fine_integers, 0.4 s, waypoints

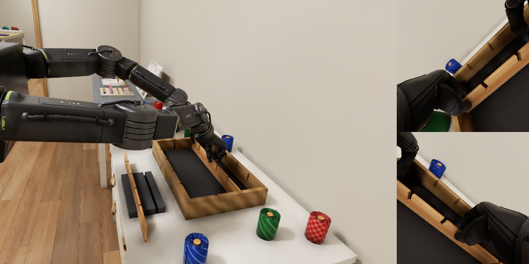R 688 39 61, 0 3 -100, 100 -1 0, 6, tips 12 28 105, 20 46 106, 5 47 105, -9 36 47, -18 35 42. L 688 208 57, -1 3 -100, -100 -1 1, 5, tips 13 -26 104, 20 -43 106, 5 -45 104, -8 -35 47, -18 -35 42. Base. Camera 301 -705 488, 37 86 -36, 93 -36 9
68796,3880,6129,-22168,-21971,-294,615,1184,2771,10521,2013,4617,10582,491,4676,10455,-866,3610,4710,-1835,3507,4233,68757,20778,5748,-22247,21967,360,530,1270,-2625,10438,2021,-4336,10590,547,-4494,10439,-803,-3505,4700,-1844,-3520,4238,0,0,0

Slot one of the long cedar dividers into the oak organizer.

62691,1950,11129,-22137,-22020,-235,3331,1295,1592,10460,1953,6194,10577,475,6239,10551,-863,3488,5128,-1853,3377,4641,68757,20778,9748,-22196,21957,489,4209,1261,-959,10401,2015,-6652,10488,559,-6609,10457,-799,-3375,5410,-1834,-3268,4827,-3,-16,1
